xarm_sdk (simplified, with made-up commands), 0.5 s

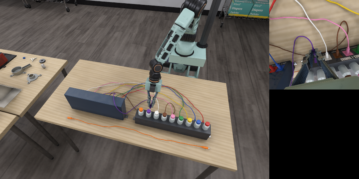R 518 -164 67, 28 0 -96, 0 100 0, 11. Base. Camera 1142 -84 936, -63 -19 -75, -26 97 -3
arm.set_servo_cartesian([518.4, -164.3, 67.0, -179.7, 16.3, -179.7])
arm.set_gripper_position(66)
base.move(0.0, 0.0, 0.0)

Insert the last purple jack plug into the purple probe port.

arm.set_servo_cartesian([528.5, -164.1, 59.6, -179.7, 16.7, -179.6])
arm.set_gripper_position(0)
base.move(0.0, -0.1, 0.0)
